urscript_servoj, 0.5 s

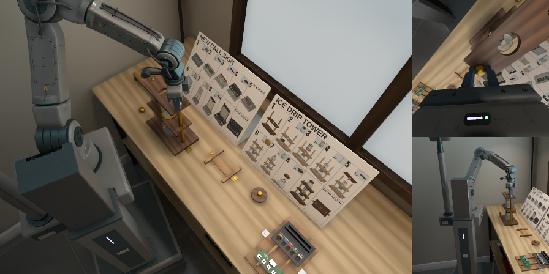R joints 23 35 -87 120 40 64 163, 58 -391 280, 0 -1 -100, 92 -39 1, 26. Torso joints 569. Base. Camera -584 -202 1095, 49 -23 -84, -43 -90 -1
servoj([0.4043, 0.6192, -1.5251, 2.0954, 0.7052, 1.1212, 2.8492])
rq_move(194)
set_torso([0.569])
set_base([0.000, 0.000, 0.0000])

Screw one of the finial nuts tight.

servoj([0.4743, 0.4231, -1.3287, 2.0982, 0.5053, 0.9896, 2.1613])
rq_move(159)
set_base([0.000, 0.000, -0.0001])
